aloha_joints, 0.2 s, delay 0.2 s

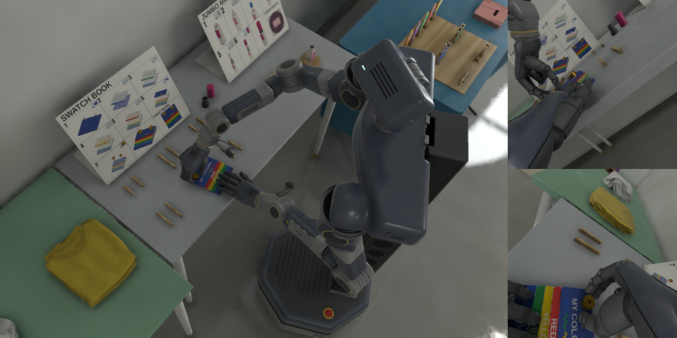R joints 29 57 -89 71 67 -44 -15, 544 -27 831, 1 0 -100, 57 82 0, 28, tips 16 26 124, 23 70 125, 6 68 125, -10 40 66, -22 39 60. L joints -9 -17 -26 93 -28 -23 24, 376 -27 760, 31 -14 -94, -84 42 -34, 30, tips 55 -104 74, 27 -143 97, 4 -154 101, -18 -144 97, -40 -123 85. Torso joints 619. Base. Camera 229 691 2226, 8 -49 -87, -97 -23 5
[-0.165, -0.290, -0.446, 1.628, -0.491, -0.403, 0.422, 0.31, 0.055, -0.104, 0.074, 0.027, -0.143, 0.097, 0.004, -0.154, 0.101, -0.018, -0.144, 0.097, -0.040, -0.123, 0.085, 0.504, 1.003, -1.561, 1.241, 1.173, -0.772, -0.255, 0.29, 0.016, 0.026, 0.124, 0.023, 0.070, 0.125, 0.006, 0.068, 0.125, -0.010, 0.040, 0.066, -0.022, 0.039, 0.060, 0.619, 0.000, 0.000, 0.000]

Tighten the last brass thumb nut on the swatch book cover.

[-0.192, -0.255, -0.435, 1.601, -0.409, -0.504, 0.385, 0.16, 0.055, -0.104, 0.074, 0.027, -0.143, 0.097, 0.005, -0.124, 0.124, -0.017, -0.137, 0.105, -0.040, -0.123, 0.085, 0.487, 1.012, -1.543, 1.192, 1.307, -0.795, -0.462, 0.29, 0.015, 0.026, 0.124, 0.023, 0.069, 0.125, 0.006, 0.068, 0.125, -0.010, 0.040, 0.065, -0.021, 0.039, 0.059, 0.618, 0.000, 0.000, 0.000]
